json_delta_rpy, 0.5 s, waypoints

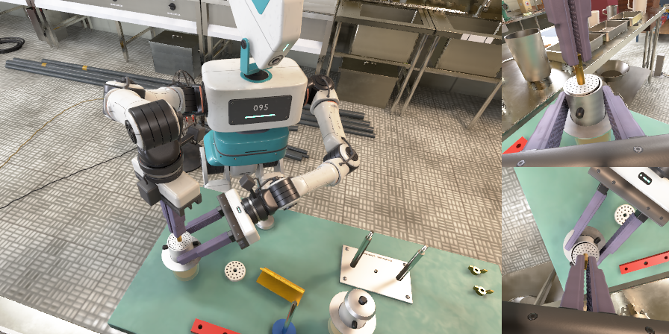R 553 -280 180, 0 1 -100, 82 57 1, 5. L 552 -280 106, 17 -94 -31, -98 -17 0, 51. Base. Camera 924 -235 699, -69 19 -69, 22 97 5

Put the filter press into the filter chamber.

{"right": {"position": {"x": -0.1, "y": 0.2, "z": -32.9}, "rotation": {"roll": 0.0, "pitch": 0.1, "yaw": 0.0}, "grip": 0.00}, "left": {"position": {"x": 0.0, "y": 0.0, "z": 0.1}, "rotation": {"roll": -0.1, "pitch": 0.0, "yaw": 0.0}, "grip": 0.29}, "base": {"forward": 0.0, "left": -0.1, "turn_left": 0.0}}
